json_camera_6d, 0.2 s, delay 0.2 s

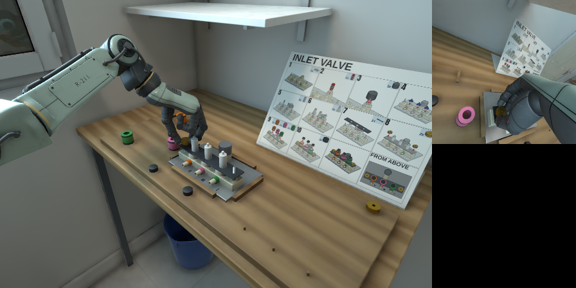R -83 -18 723, 5 85 52, 99 -12 10, 18, tips 19 36 149, 31 74 150, 9 73 150, -13 51 68. Base. Camera 448, -2 -86 -52
{"arm": {"position": [-0.083, -0.018, 0.723], "rotation": [-0.150, -0.507, 0.849, 0.988, -0.117, 0.105], "gripper": 0.018, "thumb": [0.019, 0.036, 0.149], "index": [0.031, 0.074, 0.150], "middle": [0.009, 0.073, 0.150], "ring": [-0.013, 0.051, 0.068]}, "base": [0.000, 0.000, 0.000]}

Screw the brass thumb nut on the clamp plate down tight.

{"arm": {"position": [-0.083, -0.018, 0.723], "rotation": [-0.582, -0.413, 0.700, 0.812, -0.330, 0.481], "gripper": 0.023, "thumb": [0.019, 0.034, 0.149], "index": [0.032, 0.077, 0.150], "middle": [0.008, 0.077, 0.149], "ring": [-0.013, 0.051, 0.068]}, "base": [0.000, 0.000, 0.000]}
